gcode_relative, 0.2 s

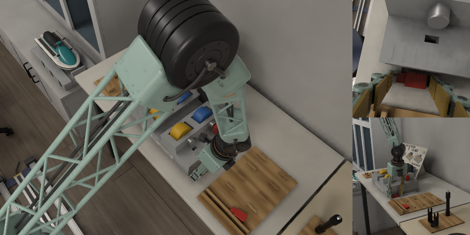R 652 -62 25, -4 20 -98, 100 4 -4, 76. Camera 230 -343 1092, 39 41 -82, 75 -66 2

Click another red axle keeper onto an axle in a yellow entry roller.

G91 G1 X-0.1 Y0.8 Z-4.0
